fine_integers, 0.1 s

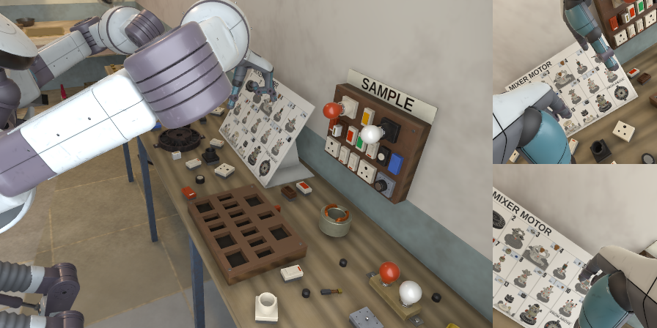R 789 -25 271, 0 0 -100, 100 0 0, 85, tips 21 -14 152, 22 129 153, 8 54 93. L 643 109 230, 0 -4 -100, -100 3 0, 83, tips 21 14 152, 22 -125 154, 8 -54 93. Camera 314 -902 686, 39 74 -54, 90 -44 4
78889,-2468,27092,-22215,-22213,7,8541,2142,-1388,15182,2195,12939,15261,843,5447,9317,64327,10877,23039,21706,-22325,388,8329,2142,1377,15185,2204,-12546,15412,843,-5438,9315

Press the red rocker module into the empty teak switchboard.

78886,-2501,27054,-22213,-22211,8,8588,2125,-1353,15192,2187,12957,15254,879,5425,9340,64462,10811,23055,22009,-22245,147,8347,2137,1350,15194,2186,-12959,15253,867,-5430,9289
